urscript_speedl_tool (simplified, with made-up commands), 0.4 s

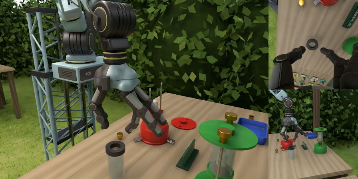R -48 257 480, 0 100 0, 95 0 -30, 50, tips 0 -39 176, 30 125 157, 0 35 178, -30 124 157. Camera 426, 0 31 95, 100 0 0

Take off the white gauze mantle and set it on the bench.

speedl(in_tool([0.156, 0.043, -0.167, 0.00, 0.00, 0.00]), a=5)
rq_move(201)
set_thumb([0.000, 0.008, 0.000])
set_index([0.000, 0.000, 0.003])
set_middle([0.000, -0.010, 0.000])
set_ring([0.000, 0.003, 0.000])
